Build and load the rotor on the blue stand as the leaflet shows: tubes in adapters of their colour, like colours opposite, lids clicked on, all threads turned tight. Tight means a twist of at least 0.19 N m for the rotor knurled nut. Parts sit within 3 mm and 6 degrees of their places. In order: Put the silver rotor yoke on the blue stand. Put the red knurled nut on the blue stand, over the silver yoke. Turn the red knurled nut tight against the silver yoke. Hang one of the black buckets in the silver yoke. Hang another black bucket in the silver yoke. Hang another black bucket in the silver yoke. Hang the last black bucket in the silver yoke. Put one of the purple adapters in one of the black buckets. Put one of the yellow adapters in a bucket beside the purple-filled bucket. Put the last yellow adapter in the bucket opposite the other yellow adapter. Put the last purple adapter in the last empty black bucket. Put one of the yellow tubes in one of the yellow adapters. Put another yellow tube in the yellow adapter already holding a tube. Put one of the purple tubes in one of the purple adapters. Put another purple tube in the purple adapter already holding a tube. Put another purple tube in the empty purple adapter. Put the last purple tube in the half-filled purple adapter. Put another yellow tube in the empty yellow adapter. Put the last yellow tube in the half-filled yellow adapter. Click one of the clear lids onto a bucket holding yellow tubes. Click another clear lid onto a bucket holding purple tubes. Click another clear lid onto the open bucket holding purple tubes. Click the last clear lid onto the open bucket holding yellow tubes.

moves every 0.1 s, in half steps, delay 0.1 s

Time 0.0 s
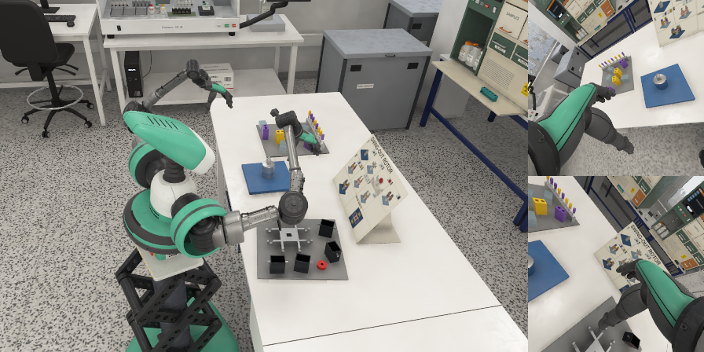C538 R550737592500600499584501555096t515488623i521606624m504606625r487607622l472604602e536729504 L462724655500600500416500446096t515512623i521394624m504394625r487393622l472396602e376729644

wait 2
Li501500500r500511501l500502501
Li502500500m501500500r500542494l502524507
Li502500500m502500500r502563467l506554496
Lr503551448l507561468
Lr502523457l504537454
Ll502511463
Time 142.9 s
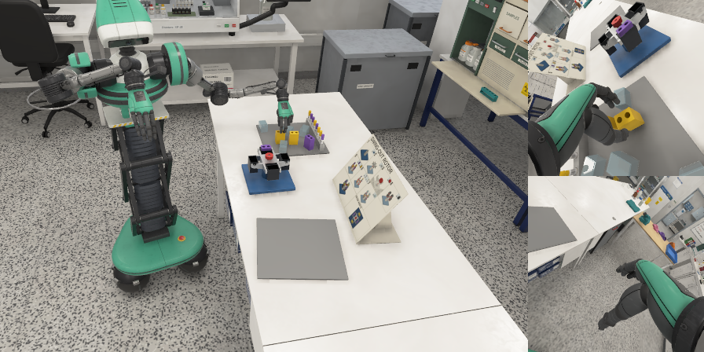C538 R408698567500600500543500410096t515488623i521606624m504606625r487607622l472604602e319680601 L537785724500600501478499598052t515487624i524419626m506420626r490459566l478461559e454753747

L499526498
L499532498t500495500i500505500m500505500
L499528498500498500500t500496500i500506500m500505500
L500516500t500496500i500506500m500505500
Lt500496500i500506500m500505500
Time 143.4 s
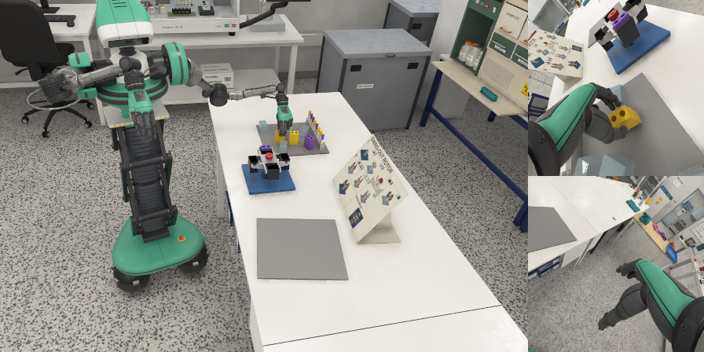C538 R408698567500600500543500410096t515488623i521606624m504606625r487607622l472604602e319680601 L537792724500600501477499597039t515481624i524427626m506427626r490459566l478461559e453754746

Lt500496500i500506500m500506500
Lt500496500i500506500m500506500
Lt500496500i500507500m500506500
Lt499500500i500502500m500506500
Lt500494499i500504499m500503499
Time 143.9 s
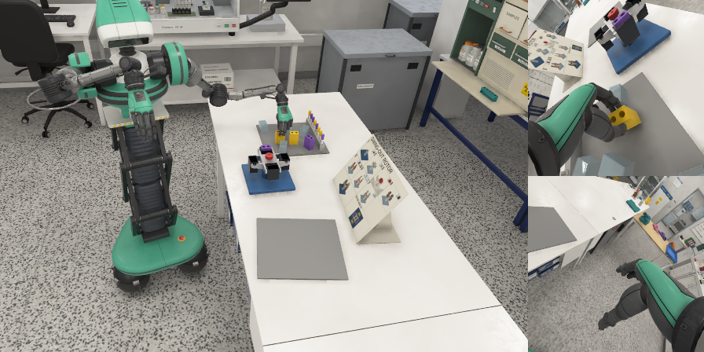C538 R408698567500600500543500410096t515488623i521606624m504606625r487607622l472604602e319680601 L537792724500600501477499597028t515478625i524435626m506434626r490459566l478461559e453754746

Lt501486497i499506498m500504498r500500497l501500498
Lt502480495i499508497m500506496
Lr500500497l501500497
Lt501481495i499510497m499509496r500500497
L499496498m499509497l501500498
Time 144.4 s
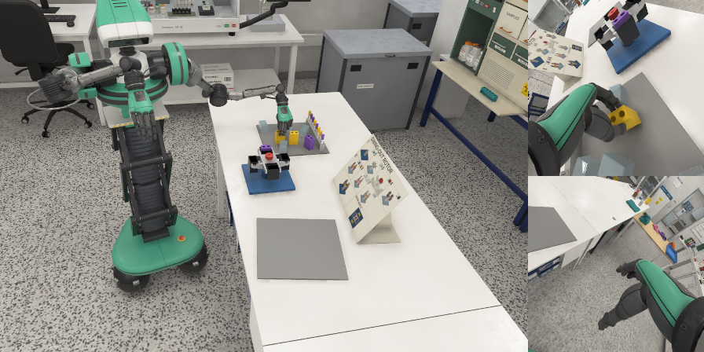C538 R408698567500600500543500410096t515488623i521606624m504606625r487607622l472604602e319680601 L537792724500600501477499597025t515476624i524435625m507435625r490459563l479461557e453754746

L499476498r500500497l500500498
L500452497500498500500
L501422486499492498500t502482496r500500497l500500498
L501406470500482500500
L500414453500472500500r500499498l500499498e505504481
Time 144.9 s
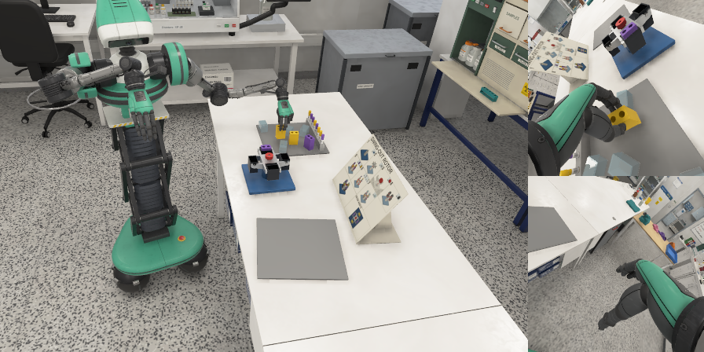C538 R408698567500600500543500410096t515488623i521606624m504606625r487607622l472604602e319680601 L537781722501600501473500596025t515476624i524436625m506435625r490460559l479461554e454753747

L501434442498464501500
L502456436498462501500
L502472436500460500500r499499499l500499499
L501482435500460500500
L501484435500462500500
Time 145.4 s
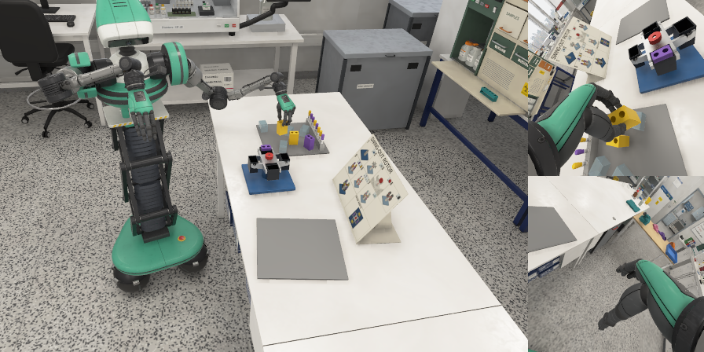C538 R408698567500600500543500410096t515488623i521606624m504606625r487607622l472604602e319680601 L538767707500600501444499583025t515476624i524436625m506435625r490458557l478459552e454756741

L501484435500462500500t503481495r500499499l500499499
L499486436500460500500
L501486435499460498500
L501486435499460498500
L502484436500462500500
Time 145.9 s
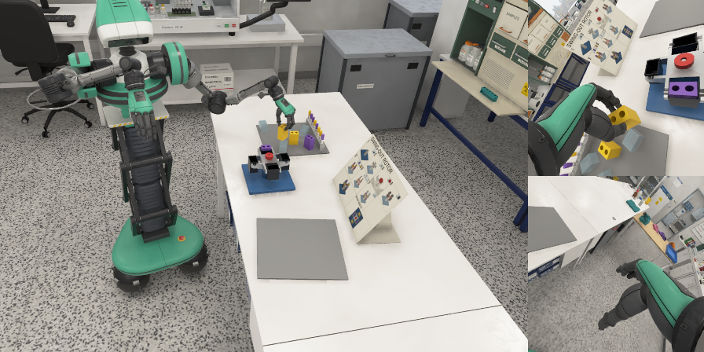C538 R408698567500600500543500410096t515488623i521606624m504606625r487607622l472604602e319680601 L538764688500600500417500555025t516476624i524436625m506435625r490457556l478458551e454759732

L502484436500462500500
L502484436500460500500
L501486435500460500500
L501484435502460499500
L499484436502462499500
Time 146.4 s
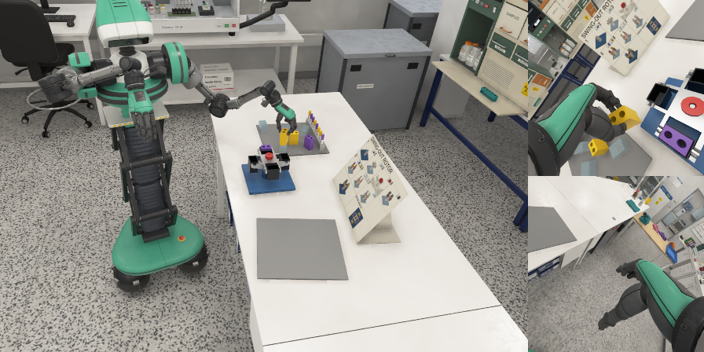C538 R408698567500600500543500410096t515488623i521606624m504606625r487607622l472604602e319680601 L539760673500600500404500527025t516476624i524436625m506435625r490457556l478458551e457757724

L501484435499462498500
L501486435499462498500
L500486438500462500500
L500488440500462500500
L501498450500470500500
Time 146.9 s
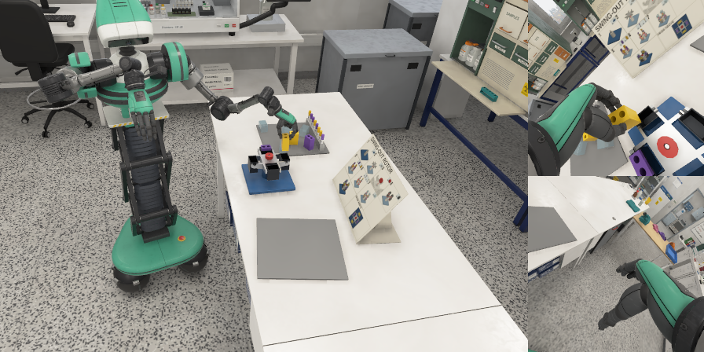C538 R408698567500600500543500410096t515488623i521606624m504606625r487607622l472604602e319680601 L539757656500600500401500489025t516476624i524436625m506435625r490457556l478458551e462751705

L499510464500480500500
L500512482500490500500
L501508494
L500504500
hold
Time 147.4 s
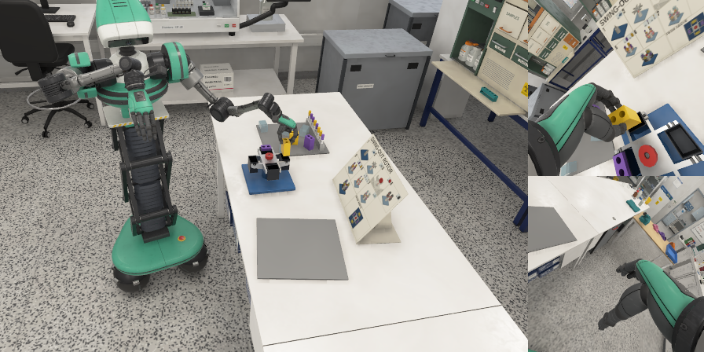C538 R408698567500600500543500410096t515488623i521606624m504606625r487607622l472604602e319680601 L539759651500600500402500479025t516476624i524436625m506435625r490457556l478458551e462749700

L498500501
hold
hold
L502502499498498504500
L502506499497498505500
L502512499497500505500
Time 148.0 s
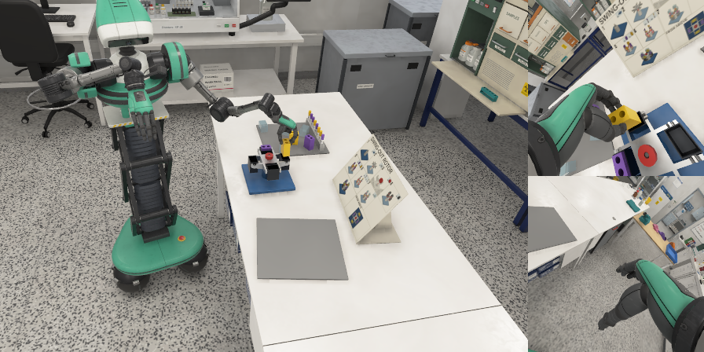C538 R408698567500600500543500410096t515488623i521606624m504606625r487607622l472604602e319680601 L539759650498600499402498479025t516476624i524436625m506435625r490457556l478458551e462749700

L500518500
L500520500
L500522503
L500534503
L500546500
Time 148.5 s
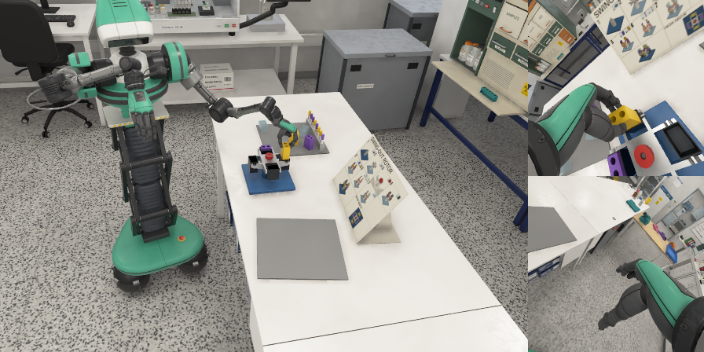C538 R408698567500600500543500410096t515488623i521606624m504606625r487607622l472604602e319680601 L539765651497600498402496479025t516476624i524436625m506435625r490457556l478458551e461751700

L498554501
L498552501
L500536503
L500516503
L500504503
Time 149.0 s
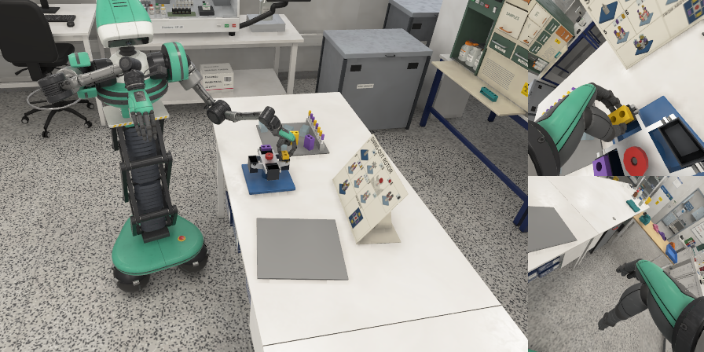C538 R408698567500600500543500410096t515488623i521606624m504606625r487607622l472604602e319680601 L539776651497600498402496479025t516476624i524436626m506435625r490457556l478458551e458754702

Lt501481495i498510497m500508498r500499500
hold
hold
hold
L498502501t500490498i499505499m500504499
L498500501t500499500i501500500m499500500
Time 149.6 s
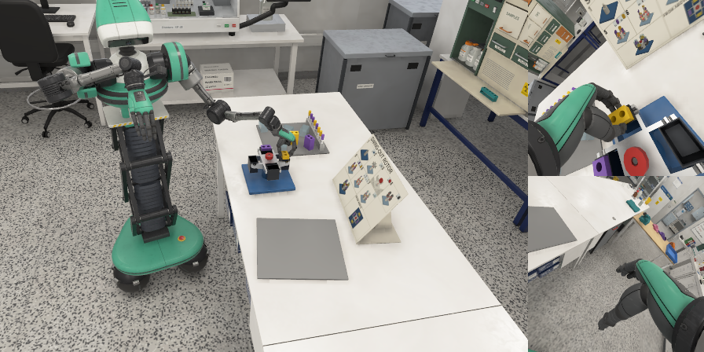C538 R408698567500600500543500410096t515488623i521606624m504606625r487607622l472604602e319680601 L539776651497600498402497479025t516476624i524435626m507435626r490457556l478458551e458754702

L498498501t500501500i500499500m500499500
L500494503t500502500i500499500m500498500
L501476504t500502500i499498500m500498500
L503460513t500502500i500497500m500497500
L510468546500502500500t500507500i500490500m500491500r500502503l500501503
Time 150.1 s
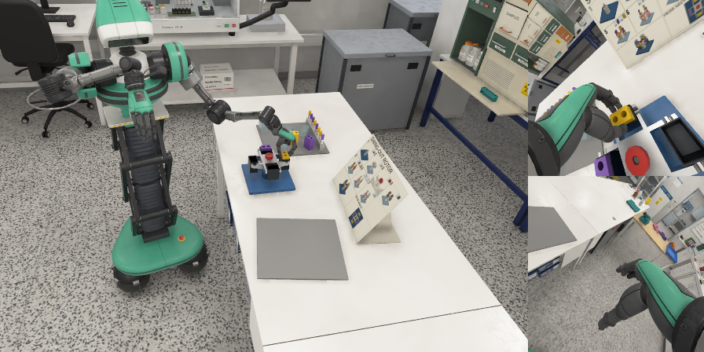C538 R408698567500600500543500410096t515488623i521606624m504606625r487607622l472604602e319680601 L539773652497600498402496479031t516479625i524433626m507433626r490457556l478458551e459754702

L519492583502506499500t499512500i500486500m500486500r500501503
L525512606502508499500t499515500i500483500m500483500r500502506l501502506
L525520609500506497500i500487499m500487499l501501503
L525524609499506498500l500500502
L524522607502506499500r500500502l500500502
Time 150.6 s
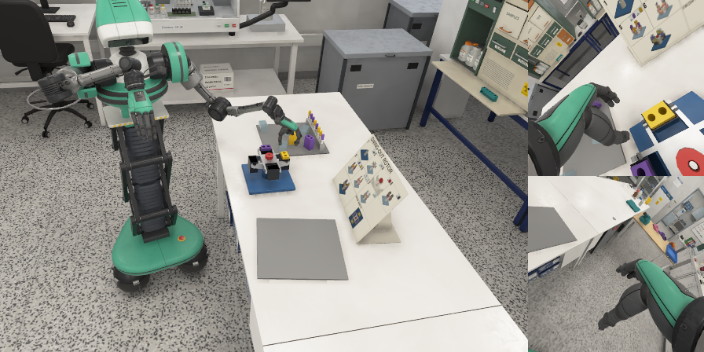C538 R408698567500600500543500410096t515488623i521606624m504606625r487607622l472604602e319680601 L544773671498600499401498484064t515494625i524414626m507414626r490459562l478460556e458757715

L524522607502506499500r500500502
L523524606502506499500r500500502
L524524607502506499500r500500502l500500501
L525522606502506499500
L525522606500506497500r500501501
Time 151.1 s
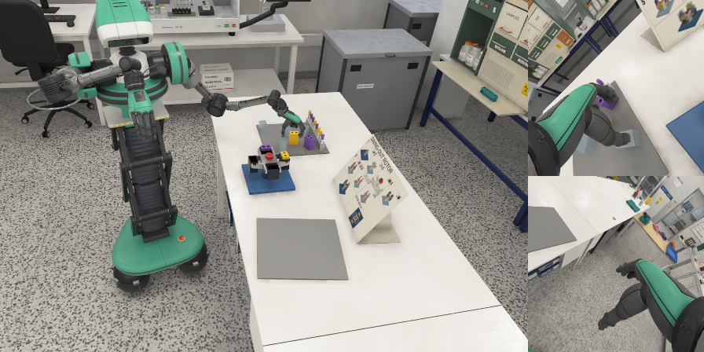C538 R408698567500600500543500410096t515488623i521606624m504606625r487607622l472604602e319680601 L550779699499600500401499489069t515496625i524411625m507412625r490459565l478460558e454759730

L521522602500506497500l501501501
L519522586
L514518564502502499500
L508512535502502499500
L502508512
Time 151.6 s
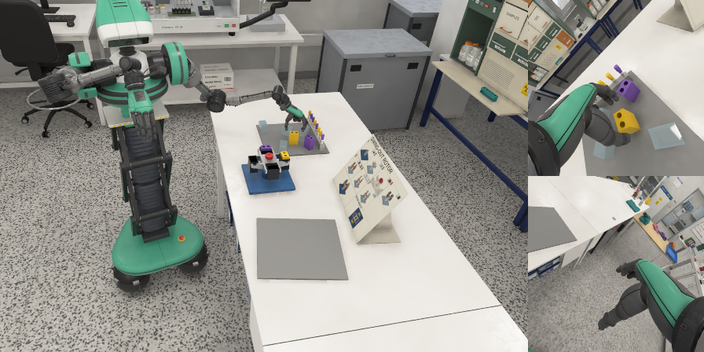C538 R408698567500600500543500410096t515488623i521606624m504606625r487607622l472604602e319680601 L555784722500600500400500494069t515496625i524411625m507412625r490460566l479461559e451758739

hold
hold
hold
hold
L500514500t500497499i500506500m500505500
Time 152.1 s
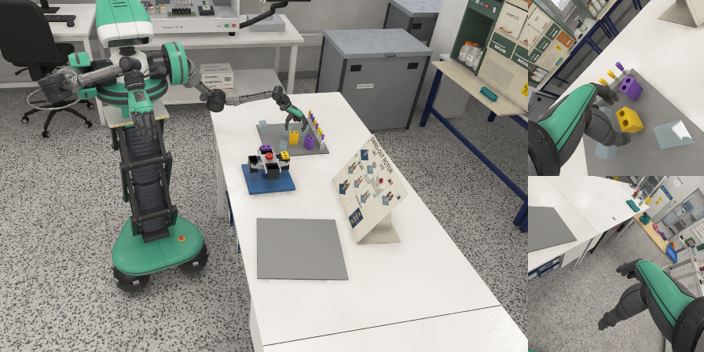C538 R408698567500600500543500410096t515488623i521606624m504606625r487607622l472604602e319680601 L555786724500600500400500494069t515496625i524411625m507412625r490460566l479461559e451759739

L499526498
L499532498t500496500i500506500m500505500
L499526498500498500500t500494500i500506500m500505500
L499516498t500494500i500506500m500505500
Lt500495500i500505500m500505500
